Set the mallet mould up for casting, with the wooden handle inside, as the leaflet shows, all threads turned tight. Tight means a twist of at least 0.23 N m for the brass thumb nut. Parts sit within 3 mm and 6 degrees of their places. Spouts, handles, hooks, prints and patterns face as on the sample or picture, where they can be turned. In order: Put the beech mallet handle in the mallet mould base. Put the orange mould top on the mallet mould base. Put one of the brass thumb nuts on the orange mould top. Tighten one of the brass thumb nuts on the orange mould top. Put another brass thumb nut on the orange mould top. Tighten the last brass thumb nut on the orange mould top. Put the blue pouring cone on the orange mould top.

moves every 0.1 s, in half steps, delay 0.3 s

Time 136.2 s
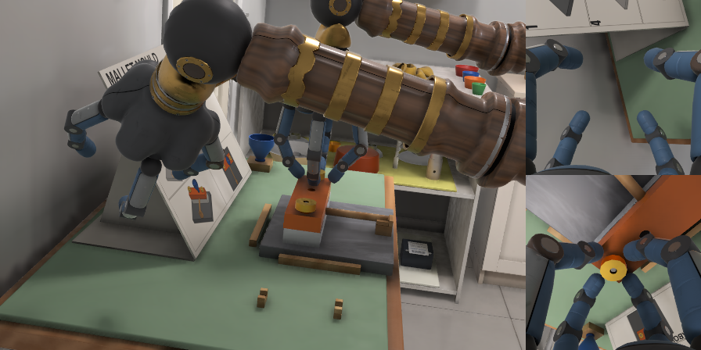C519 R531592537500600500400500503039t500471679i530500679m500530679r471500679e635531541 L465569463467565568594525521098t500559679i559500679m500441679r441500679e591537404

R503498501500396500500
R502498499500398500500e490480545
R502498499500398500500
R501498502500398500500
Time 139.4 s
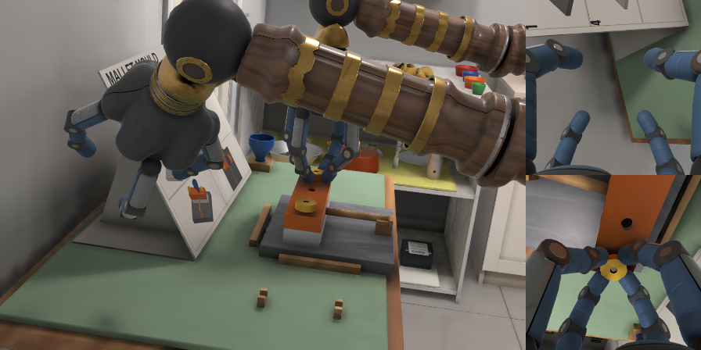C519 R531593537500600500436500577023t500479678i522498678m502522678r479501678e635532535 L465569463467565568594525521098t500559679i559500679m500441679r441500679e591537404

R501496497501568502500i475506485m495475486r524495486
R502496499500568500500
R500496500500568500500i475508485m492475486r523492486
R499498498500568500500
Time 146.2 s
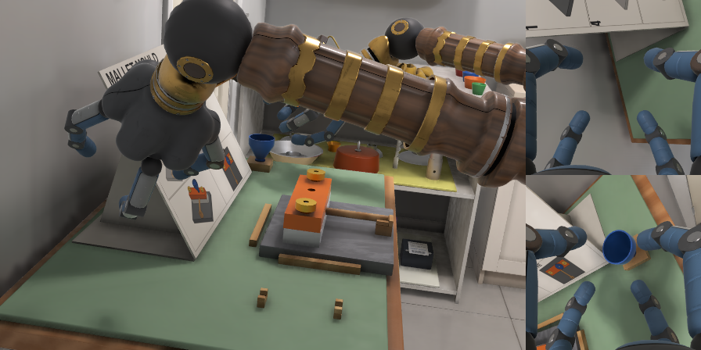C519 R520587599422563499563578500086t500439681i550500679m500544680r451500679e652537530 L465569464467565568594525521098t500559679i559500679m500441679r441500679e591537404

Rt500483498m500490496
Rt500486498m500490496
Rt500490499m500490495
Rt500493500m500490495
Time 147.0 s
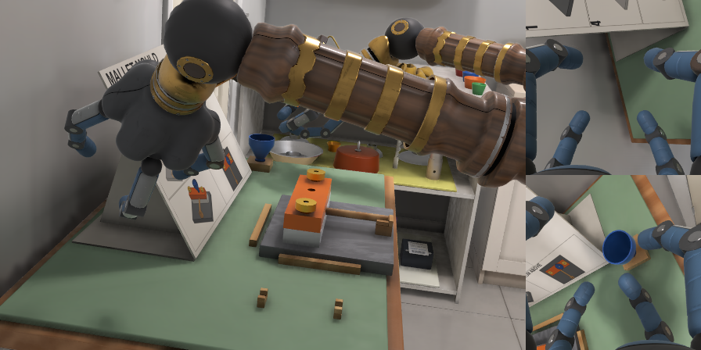C519 R520587599422563499563578500096t500405679i550500679m500521671r450500679e652537530 L465569464467565568594525521098t500559679i559500679m500441679r441500679e591537404

Rt500495499m500492494
R500500500m500492493
R496504501m500492493
R492510501t500499500m500492493
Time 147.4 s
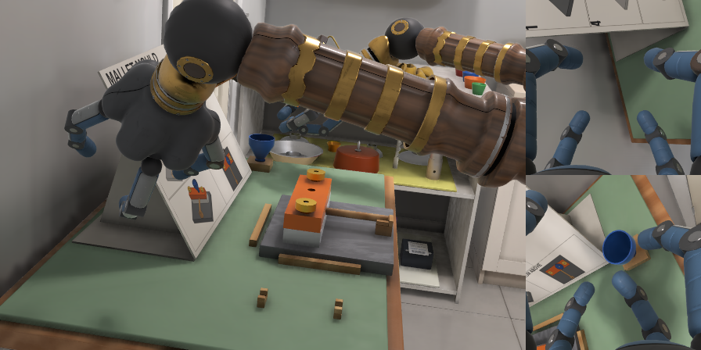C519 R520587599422563499563578500093t500398679i550500679m500510664r450500679e652537530 L465569464467565568594525521098t500559679i559500679m500441679r441500679e591537404

R485516500m500493493
R481520501m500493493
R481522501m500493493
R480524499m500493492
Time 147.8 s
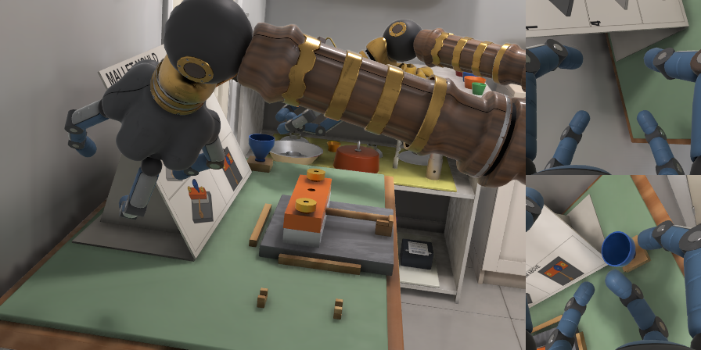C519 R518589600422563499563578500085t500395679i550500679m500499655r450500679e650537531 L465569463467565568594525521098t500559679i559500679m500441679r441500679e591537404

R480522499m500494492
R484518498m500494492
R488516498m500494492
R491512499m500495492
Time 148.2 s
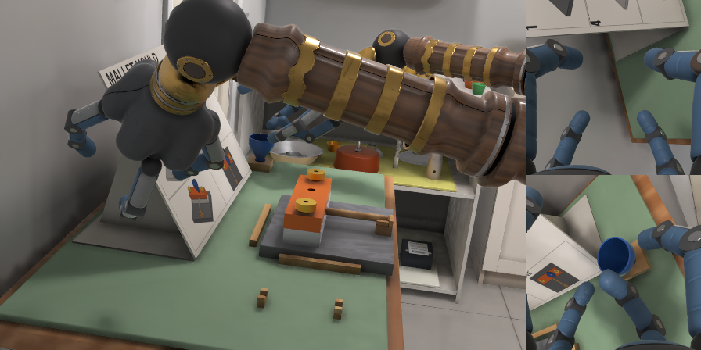C519 R514594600423563499563577500078t500395679i550500679m500492647r450500679e648536534 L465569464467565568594525521098t500559679i559500679m500441679r441500679e591537404

R496506500m500495492
R497502499m500495492
R499500498m500495492
Rm500496491
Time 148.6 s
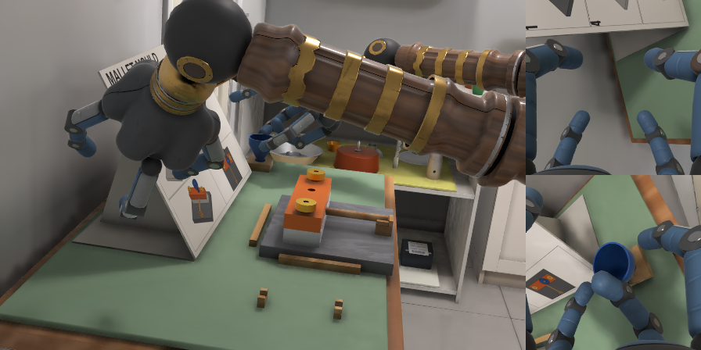C519 R510598600422563499563578500070t500395679i550500679m500484636r450500679e645535536 L465569464467565568594525521098t500559679i559500679m500441679r441500679e591537404

Rm500496491
Rm500496491
Ri495500501m500497491r505500501
Rm500497491
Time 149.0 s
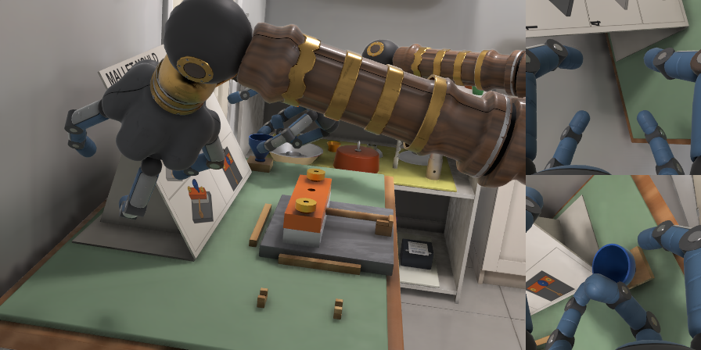C519 R510598600422563499563578500065t500395679i550500679m500479626r450500679e645535536 L465569464467565568594525521098t500559679i559500679m500441679r441500679e591537404

Rm500498494
Ri495500501r505500501
Ri495500501r505500501
Ri495500501r505500501
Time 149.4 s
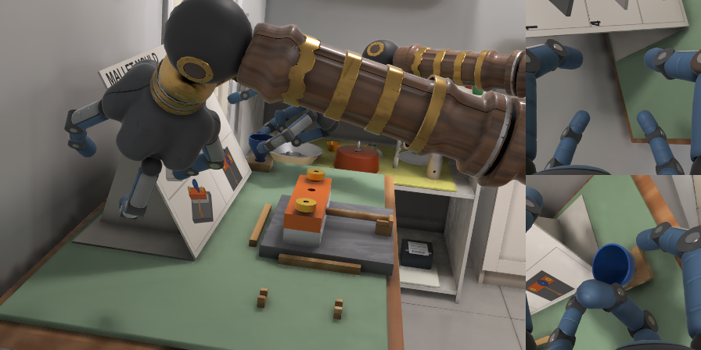C519 R510598600422563499563578500061t500395679i546500680m500475615r454500680e645535536 L465569464467565568594525521098t500559679i559500679m500441679r441500679e591537404

Ri494500500r505500501
Ri493500500r506500500
Ri493500499r507500499
Ri492500498r508500498
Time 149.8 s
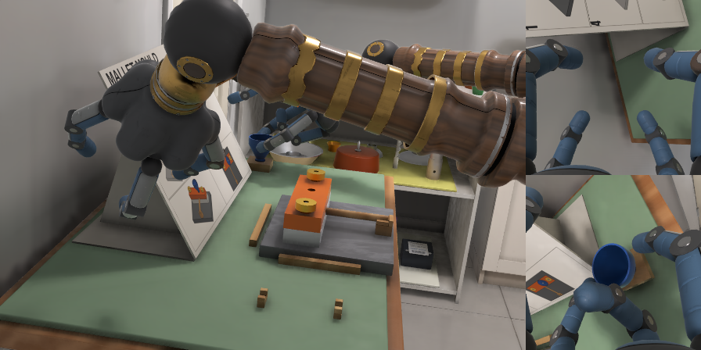C519 R510598600422563499563578500060t500395679i542500681m500474614r459500681e645535536 L465569464467565568594525521098t500559679i559500679m500441679r441500679e591537404

Ri492500498r508500498
Ri491499498r509499498
Ri491499497r509499497
Ri489499496r510499496
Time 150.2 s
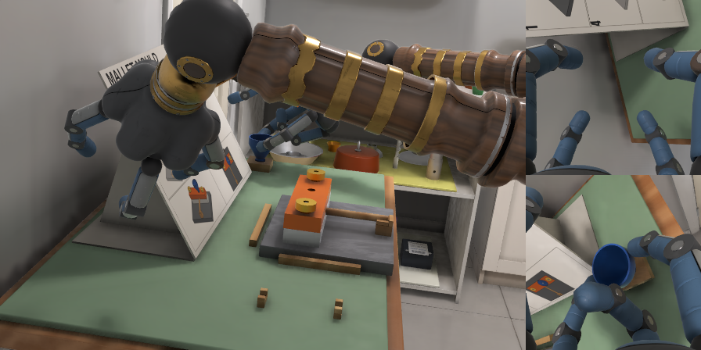C519 R510598600422563499563578500060t500395679i535500681m500474614r465500681e645535536 L465569464467565568594525521098t500559679i559500679m500441679r441500679e591537404

Rr511499496
Ri489500496r511500496
R502496499i489501496
hold
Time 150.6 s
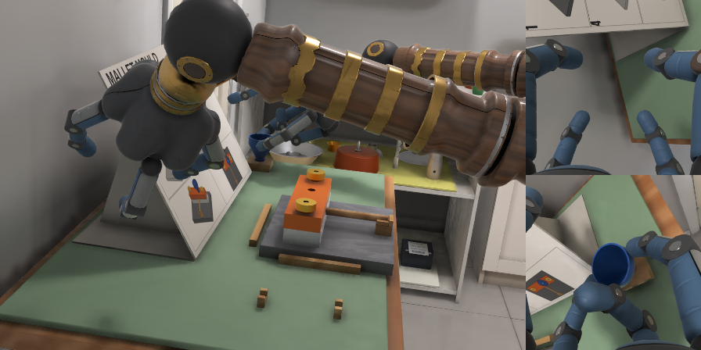C519 R510598600422563499563578500060t500395679i534499681m500474614r466499681e645535536 L465569464467565568594525521098t500559679i559500679m500441679r441500679e591537404

hold
hold
R502492499
R502484499
R502472499
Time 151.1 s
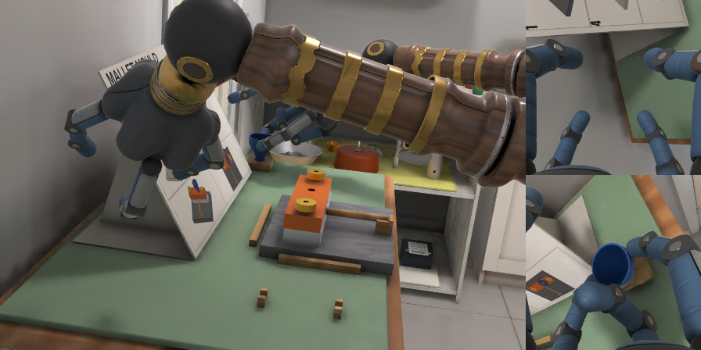C519 R510598600422563499563578500060t500395679i534500681m500474614r466500681e645535536 L465569464467565568594525521098t500559679i559500679m500441679r441500679e591537404

R503460497
R505450485501492497500
R507446469503482492500
R510448444504472490500
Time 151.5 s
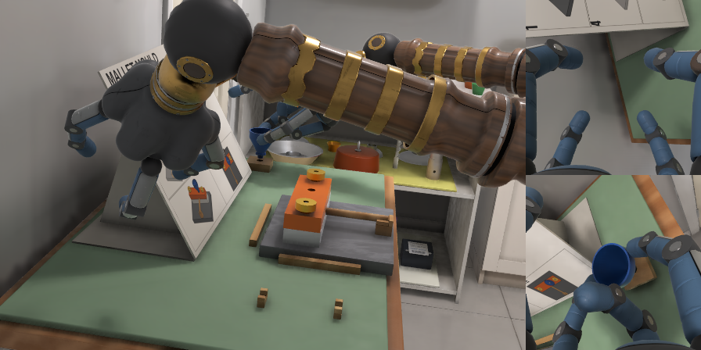C519 R510594600422563499563578500060t500395679i534500681m500474614r466500681e645535535 L465569464467565568594525521098t500559679i559500679m500441679r441500679e591537404

R514456421502464488500e499498509
R516462412500460489500
R521468412500460489500
R522472409499460492500
